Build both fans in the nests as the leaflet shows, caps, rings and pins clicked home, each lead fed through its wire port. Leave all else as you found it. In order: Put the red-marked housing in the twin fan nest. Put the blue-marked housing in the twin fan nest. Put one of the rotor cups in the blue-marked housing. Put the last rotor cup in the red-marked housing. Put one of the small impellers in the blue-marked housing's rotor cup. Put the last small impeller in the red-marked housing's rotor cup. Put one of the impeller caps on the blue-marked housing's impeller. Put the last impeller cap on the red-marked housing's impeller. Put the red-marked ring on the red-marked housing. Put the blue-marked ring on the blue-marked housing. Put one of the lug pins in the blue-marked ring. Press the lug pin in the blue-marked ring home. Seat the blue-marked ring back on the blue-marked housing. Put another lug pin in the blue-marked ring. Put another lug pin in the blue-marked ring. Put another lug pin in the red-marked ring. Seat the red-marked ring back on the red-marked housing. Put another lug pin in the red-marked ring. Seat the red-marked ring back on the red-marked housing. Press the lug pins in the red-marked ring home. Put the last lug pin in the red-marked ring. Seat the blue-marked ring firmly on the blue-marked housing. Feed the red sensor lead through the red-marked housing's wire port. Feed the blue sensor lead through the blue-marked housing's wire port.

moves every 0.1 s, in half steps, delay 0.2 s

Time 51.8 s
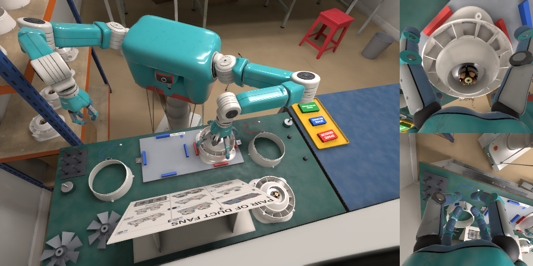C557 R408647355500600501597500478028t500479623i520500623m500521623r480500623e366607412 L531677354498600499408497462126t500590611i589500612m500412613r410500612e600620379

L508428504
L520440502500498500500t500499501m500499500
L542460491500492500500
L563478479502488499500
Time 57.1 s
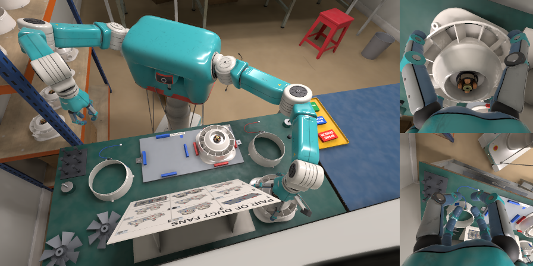C557 R408647355500600501597500478028t500479623i520500623m500521623r480500623e366607412 L581676298500600500467500405126t500584616i583500616m500418617r416500616e595627369

L494410559t500491505i485500507m500513506r515500507
L476426571501498502500t500490505i483500507m500514506r516500507
L454444576i482500508m500516507r517500508
L434462574500496500500t500489505i480500508m500517507r519500508
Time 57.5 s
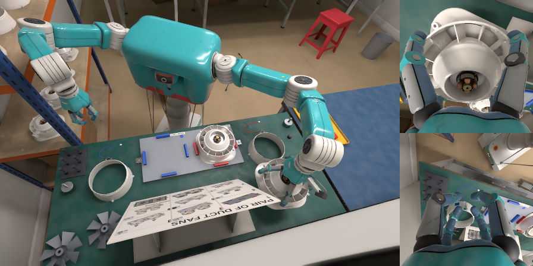C557 R408646355500600501597500478028t500479623i520500623m500521623r480500623e366607412 L582655307500600500468500405126t500583616i582500617m500419617r417500616e598620375

L418476570500496500500t500488505i479500508m500519507r521500508
L407486563501496502500t500487506i478500509m500520508r522500509
L402494554501496502500t500486506i476500509m500522508r524500509e492490494
L397498548t500485506i474501509m500523508r525501509
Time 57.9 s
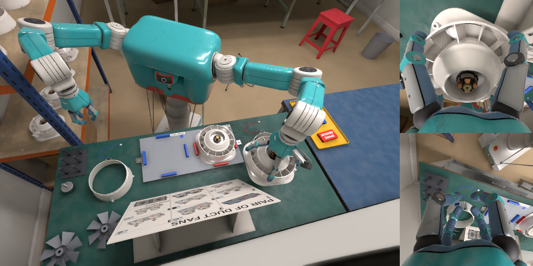C557 R408646355500600501597500478028t500479623i520500623m500521623r480500623e366607412 L568646323500600499471500404126t500583616i582500617m500419617r417500616e602617382

L395500542501496502500t500484507i473501509m500525508r527501509
L393504536t500483507i471501509m500526508r528501509
L393504530501496502500t500482507i470501509m500528508r530501509
L391504527i468501510m500529509r531501510
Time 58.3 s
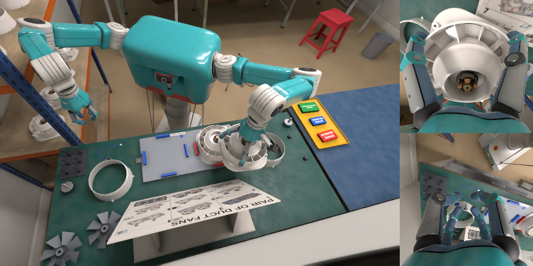C557 R408646355500600501597500478028t500479623i520500623m500521623r480500623e366607412 L546647334500600500474500404126t500582617i582500617m500420618r418500616e598616378

L390506523500498500500t500480508i467501510m500530509r532501510
L391508519500496500500t500479508i465501510m500532509r534501510e429492444
L390510514501496502500t500478508i464501509m500534509r535501510
L391510512501496502500
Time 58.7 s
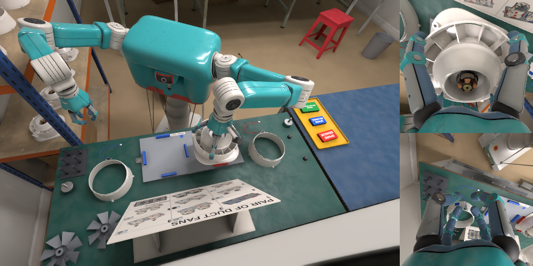C557 R408647355500600501597500478028t500479623i520500623m500521623r480500623e366607412 L522649340500600500476500403126t500582617i581500617m500420618r418500617e586615366

L391512506500496500500
L392514500i465501509r536501510
L398516498498498501500i465501509r536501510
L410520494500496500500i465501509r536501510
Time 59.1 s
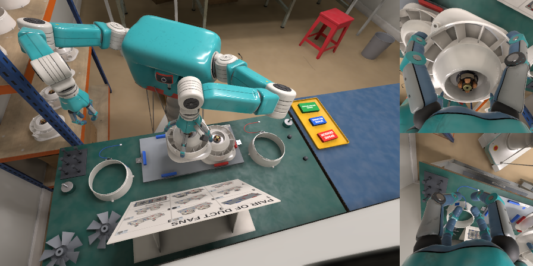C557 R408647355500600501597500478028t500479623i520500623m500521623r480500623e366607412 L498652342501600500479501402126t500582617i580500617m500421618r418500617e566614355

L434524492i465502509r536501510
L464526493498498501500i465502509r536502510
L487520497i465502509r536502510
L498508501t500479508i465502509r536502510
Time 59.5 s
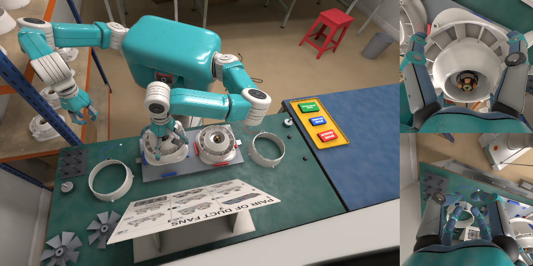C557 R408647355500600501597500478028t500479623i520500623m500521623r480500623e366607412 L478657341501600501481501402126t500582617i580500617m500421618r418500617e548616349

Li465502509r536502510
Li465502509r536502510
Li465502509r536502510
Li465502509r536502510
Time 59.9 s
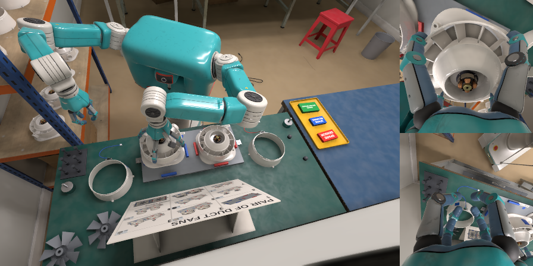C557 R408647355500600501597500478028t500479623i520500623m500521623r480500623e366607412 L476660340500600500482500402126t500582617i580500617m500421618r418500617e547618349

Li465502509m500535509r536502510
Li465502509r536502510
Li465502509r536502510
Li465502509r536502510
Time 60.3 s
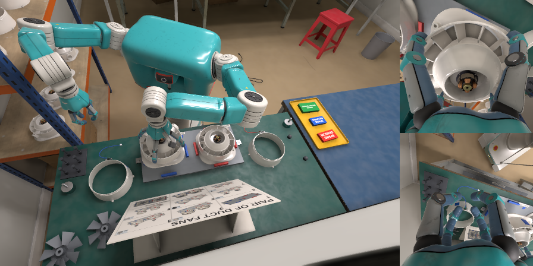C557 R408647355500600501597500478028t500479623i520500623m500521623r480500623e366607412 L476660340500600500482500402126t500582617i580500617m500421618r418500617e547618349

Li465503509r536503510
Li465503509r536503510
Li465503509r536503510
Li465503509r536503510
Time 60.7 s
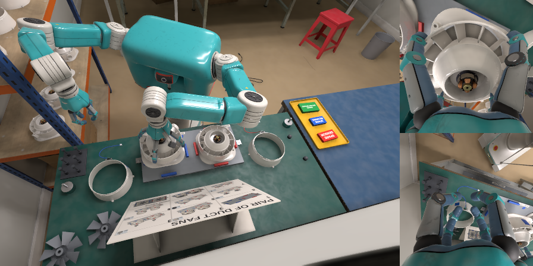C557 R408647355500600501597500478028t500479623i520500623m500521623r480500623e366607412 L476660340500600500482500402126t500582617i580500617m500421618r418500617e547618349

Li465503509r536503510
Li465503509r536503510
Li465503509r536503510
Li466503509r536503510
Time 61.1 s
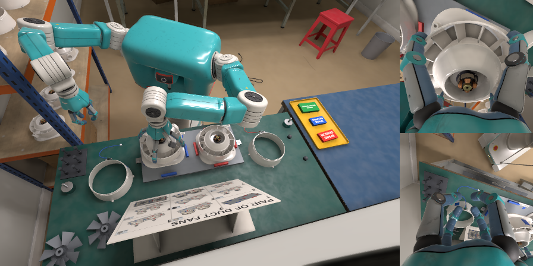C557 R408647355500600501597500478028t500479623i520500623m500521623r480500623e366607412 L476660340500600500482500402126t500582617i580500617m500421618r418500617e547618349

L501498504t500477508i463500509m500534509
L507516505498500501500
L511536507497498503500
L509548505
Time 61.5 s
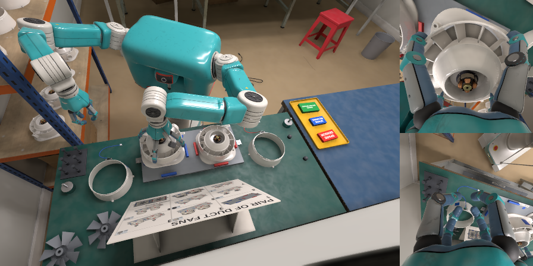C557 R408647355500600501597500478028t500479623i520500623m500521623r480500623e366607412 L476660340500600500482500402126t500582617i580500617m500421618r418500617e547618349

L504552502
L501550502
L501542502
L501530502
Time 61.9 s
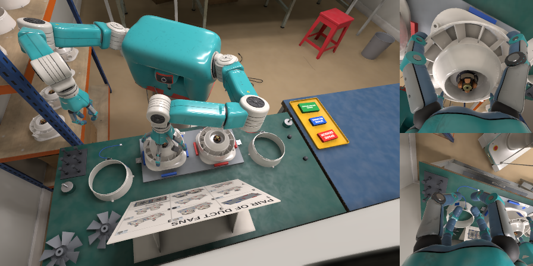C557 R408647355500600501597500478028t500479623i520500623m500521623r480500623e366607412 L478671341499600499483498402126t500582617i580500617m500421618r418500617e550623348

L501522502
L500510500
L500502500
hold
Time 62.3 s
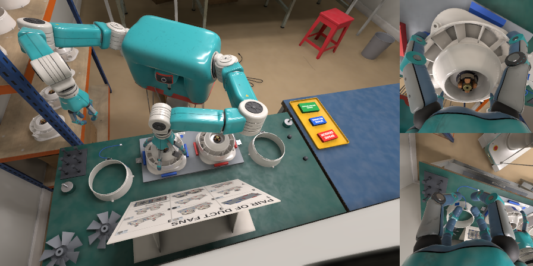C557 R408646355500600501597500478028t500479623i520500623m500521623r480500623e366607412 L478679341499600499482499402126t500582617i580500617m500420618r418500617e550627347

hold
Lt500489505i482500507m500517506r518500507
L501496502t500500501i500500501m500500501r500500501
Lt500501499i501500499m500499499r499500499
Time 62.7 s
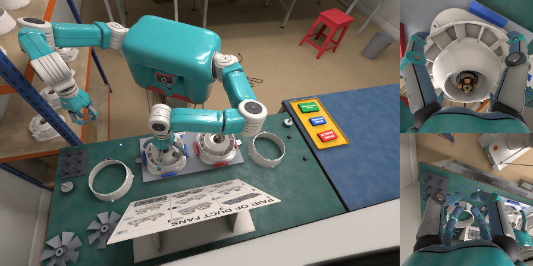C557 R408646355500600501597500478028t500479623i520500623m500521623r480500623e366607412 L478680341500600499482499402126t500582617i580500617m500420618r418500617e550627347

L501494502t500502499i502500499m500498499r498500499
L501492502t500502497i502500498m500498498r498500498
L501490502t500506495i505500497m500494497r495500497
L500482503i506500496m500492496r494500496
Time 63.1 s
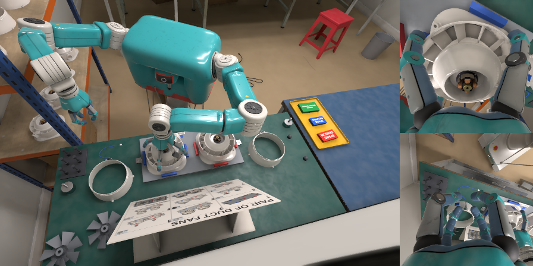C557 R408647355500600501597500478028t500479623i520500623m500521623r480500623e366607412 L478680341499600499482499402126t500584616i584500616m500417616r415500615e550627347

L500470503t500504498m500495497r496500498
L501450502m500498498
L504432502
L517430502m500499499
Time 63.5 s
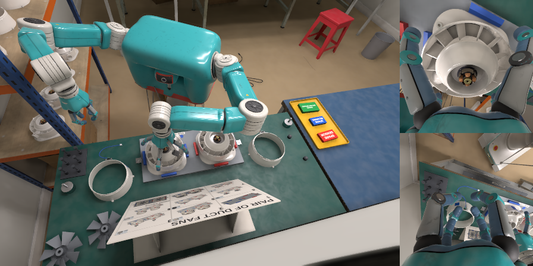C557 R408647355500600501597500478028t500479623i520500623m500521623r480500623e366607412 L478676341499600499482499402126t500590611i589500612m500410612r410500612e550626347

L535434502
L564438502
L585444503
L594450501502500499500
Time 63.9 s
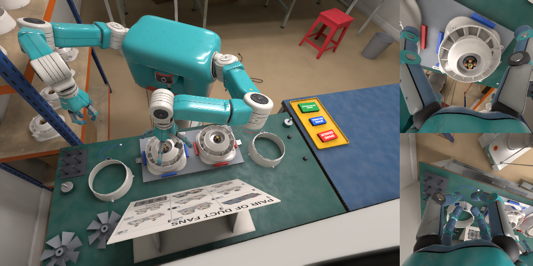C557 R408647355500600501597500478028t500479623i520500623m500521623r480500623e366607412 L482662341499600498483498402126t500591611i590500612m500411612r409500612e553619349

L598456500
L601462500
L602466502
L599474502502500499500
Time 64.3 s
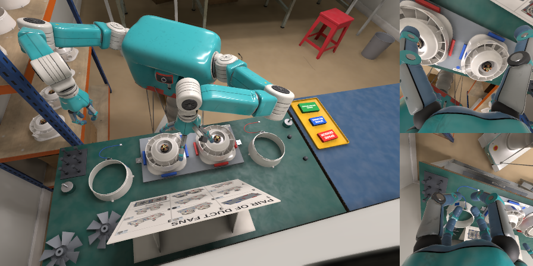C557 R408647355500600501597500478028t500479623i520500623m500521623r480500623e366607412 L502651341499600499483499402126t500591611i590500612m500410612r409500612e570615356

L587482502
L562496501
L540506501
hold
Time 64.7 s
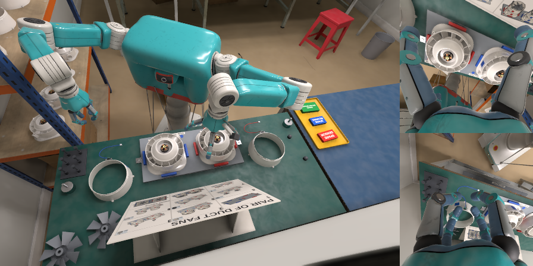C557 R408646355500600501597500478028t500479623i520500623m500521623r480500623e366607412 L523646340500600500483500402126t500591611i590500612m500410612r409500612e587615366

L503500500
hold
hold
B500500501
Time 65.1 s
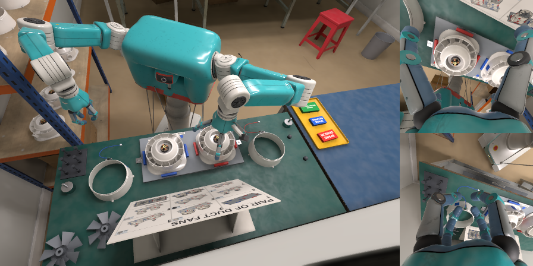C557 R408647355500600501597500478028t500479623i520500623m500521623r480500623e366607412 L528647340500600500483500402126t500591611i590500612m500410612r409500612e590616369

B500500509
B500500524
L504496505 B500501540
R504496502 B501502553
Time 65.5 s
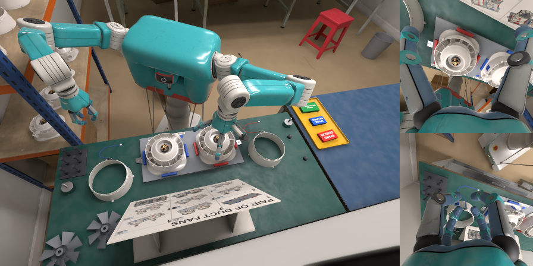C557 R408647354500600501598500478028t500479623i520500623m500521623r480500623e366607411 L529647341500600500483500401126t500591611i590500612m500410612r409500612e591616370

L503498500 B501504560
B501506565
R501498502 B500508562
B500511554
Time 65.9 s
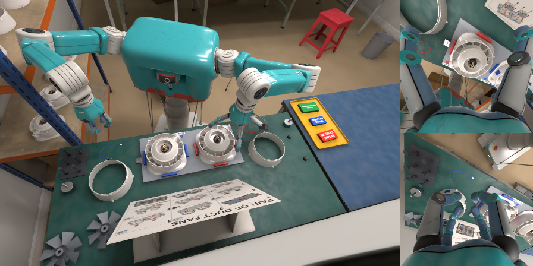C557 R421646347500600501600500491028t500479623i520500623m500521623r480500623e373607394 L542647348500600500496500400126t500591611i590500612m500410612r409500612e602616389

B500513544
Le500496503 B499515528
B498517512
R495494504 L494496502
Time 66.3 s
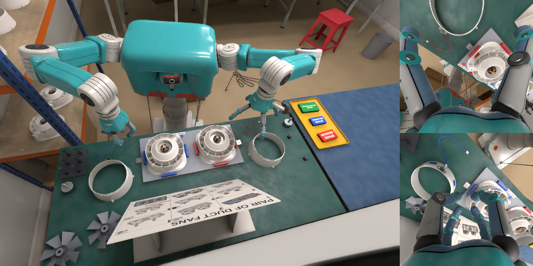C557 R442647337500600501599500510028t500479623i520500623m500521623r480500623e385607375 L561647362500600500515500401126t500591611i590500612m500410612r409500612e611616411

L500496503
hold
hold
R497496500 Lt500499501i499500501m500501501 B500500500
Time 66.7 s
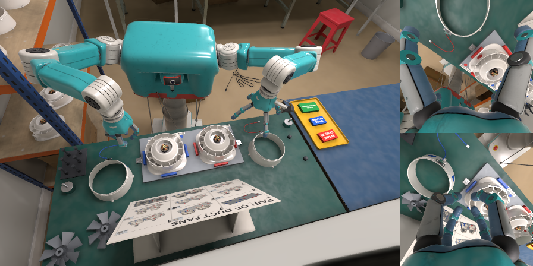C557 R446646335500600501599500514028t500479623i520500623m500521623r480500623e386607373 L564647364500600500519500402126t500591611i590500612m500410612r409500612e611615413

R482496491500496500500 Lt500490507i491500507m500509507r508500506
R461498478500490500500 Lt500488508i488500508m500512508r511500507
R439498470499484498500 L502496509t500488508i488500508m500512508
R422502455499478498500 Lt500489506i487500506m500513506r512500507
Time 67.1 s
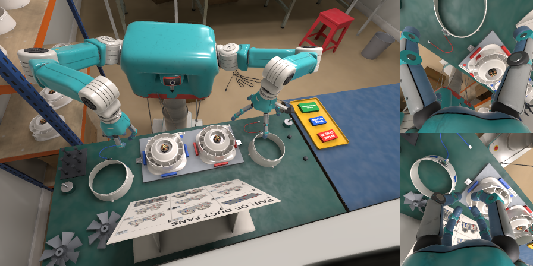C557 R443647333500600501599500514028t500479623i520500623m500521623r480500623e385607373 L563647362500600500518500402126t500588613i588500613m500412613r411500613e611615412

R413514444500478500500 L500498500t500491504i488500504m500512504r512500505
R409518445498476501500 Lt500492503i489500503m500511503r511500505
R406522451498476501500 Lt500494501i489500501m500511501r510500502
R406528451498476501500 L498496501i486500501m500513501r514500501
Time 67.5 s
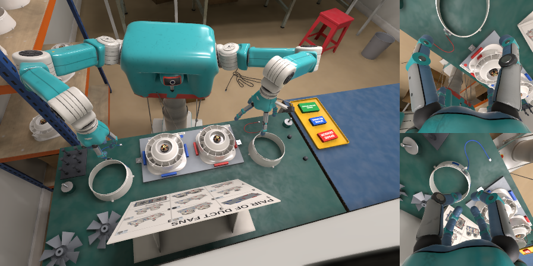C557 R428648324500600501596499529028t500479623i520500623m500521623r480500623e378611374 L564647364500600500519500402126t500573622i573500622m500427622r424500621e612615413

R407538449500478500500 L497498497t500496500i488500500m500512500r512500500
R411544451499478498500 Lt500492500i488500500m500512500r511500500
R419548455497476500500 Lt500490500i488500500m500511500r511500500
R429552460498478501500 Lt500490500i488500500m500512500r511500500
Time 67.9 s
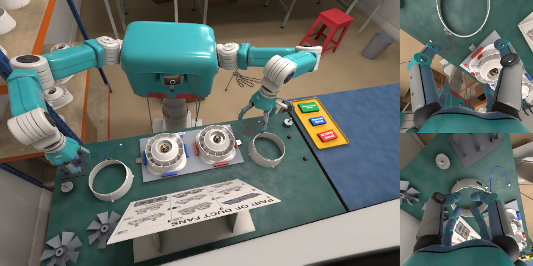C557 R407655312500600501589499546028t500479623i520500623m500521623r480500623e373617374 L564647364500600500519500402112t500567623i558500623m500442623r440500624e611615413

R452546472498484501500 Lt500491500i488500500m500512500r511500500
R475534485498488501500 Lt500491500i488500500m500512500r511500500
R489516496 Lt500491500i488500500m500512500r512500500
Lt500491500i488500500m500512500r512500500
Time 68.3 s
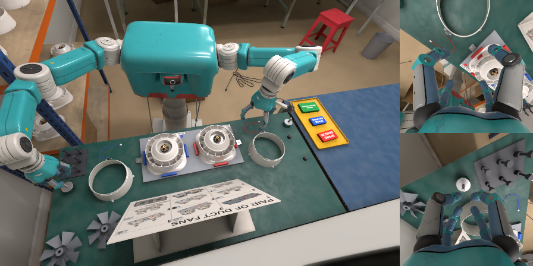C557 R392666304500600501581499559028t500479623i520500623m500521623r480500623e372624373 L564647364500600500519500402086t500555624i545500623m500455623r452500623e611615413

Lt500491500i488500500m500512500r512500500
Lt500490500i488500500m500512500r513500500
Lt500488500i492500500m500511500r513500500
Lt500487500i494500500m500506500r508500500
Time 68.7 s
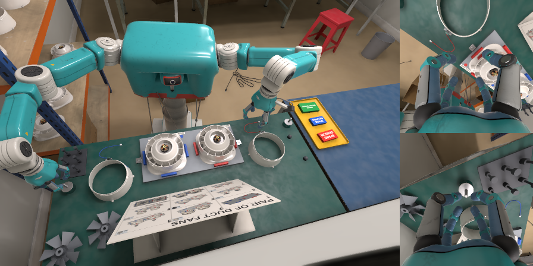C557 R390669303500600500579500561028t500479623i520500623m500521623r480500623e372625373 L564647364500600500519500402062t500544624i531500623m500469623r465500624e611615413

Lt500487500i496500500m500504500r506500500
Lt500490499i499500499r502500499
Lt500494498i489500496m500510496r512500496
Lt500496500i499500500m500501500r502500500
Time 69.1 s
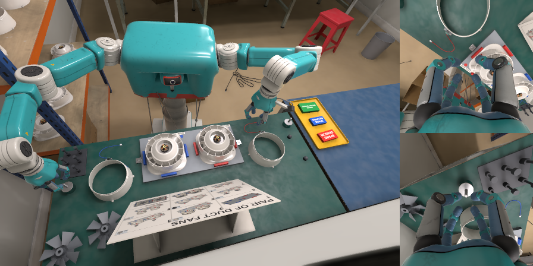C557 R390669303500600500579500561028t500479623i520500623m500521623r480500623e372625373 L564647364500600500519500402037t500529624i523500623m500478623r476500624e611615413

R500500500 Lt500495498i493500497m500508496r507500497
R500518500499500498500 Lt500499501i504500502m500496502r497500502
R500538500 Lt500499500m500497501r497500501
R498544501 Lt500500501i504500502m500495502
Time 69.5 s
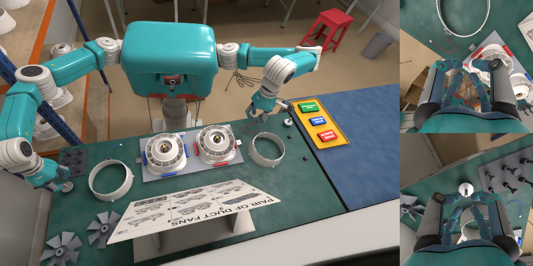C557 R390669303500600500579500561028t500479623i520500623m500521623r480500623e372625373 L564647364500600500519500402025t500522623i518500622m500483622r482500622e611615413

R501540502
R500522503
hold
hold
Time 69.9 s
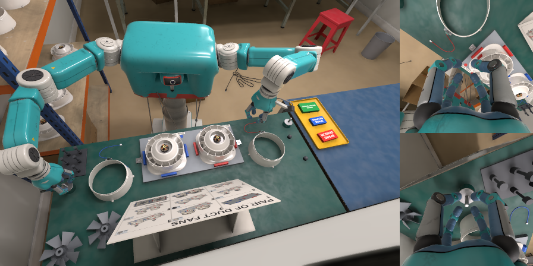C557 R390678303500600500579500561028t500479623i520500623m500521623r480500623e370629373 L564647364500600500519500402027t500521623i520500623m500480623r480500623e611615413

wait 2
Rt500506500i495500500m500495500r505500500
hold
R501498502t500506500i495500500m500494500r505500500
Rt500506500i494500500m500494500r505500500
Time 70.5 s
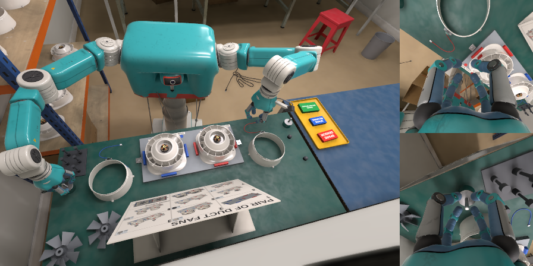C557 R390679303500600500579500561027t500480623i520500623m500520623r480500623e370630373 L564647364500600500519500402027t500520623i520500623m500480623r479500623e611615413

Rt500506500i494500500m500494500r505500500
Rt500506500i494500500m500494500r505500500
Rt500506500i494500500m500494500r506500500
Rt500506500i494500500m500494500r506500500
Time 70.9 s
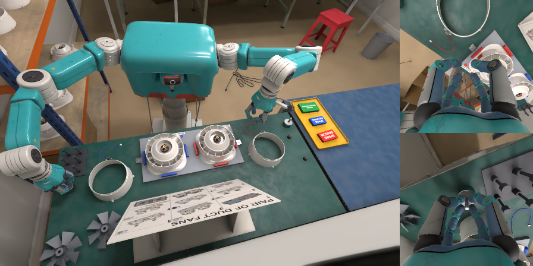C557 R390679303500600500579500561012t500488624i513500624m500513624r486500623e370630373 L564647364500600500519500402027t500520623i520500623m500480623r479500623e611615413

Rt500501499i499500499m500497499r506500499
Rm500499498r507500499
Rt500510495i487500493m500487493r510500494
Rt500517491i478500487m500479487r518500488
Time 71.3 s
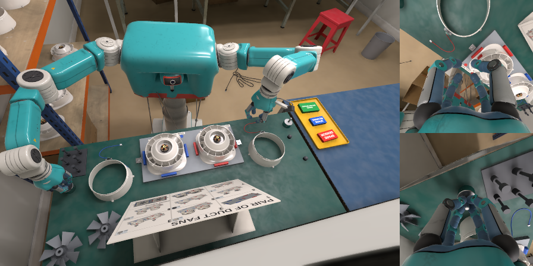C557 R390679303500600500579500561005t500492625i510500625m500510625r491500624e370630373 L564647364500600500519500402027t500520623i520500623m500480623r479500623e611615413

Ri477500486m500479487r518500487
Ri478500487m500479487
R500486503
R503468503r517500489
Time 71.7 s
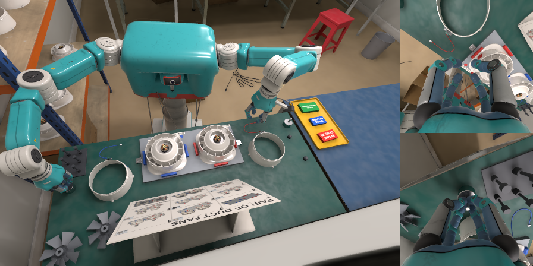C557 R390679303500600500579500561002t500494624i509500624m500509624r493500623e370630373 L564647364500600500519500402027t500520623i520500623m500480623r479500623e611615413

R520450509i478500486
R546440522
R568438532t500516490i476500484m501476485r519500487
R583440538t500517489i473500482m501474483r521500485
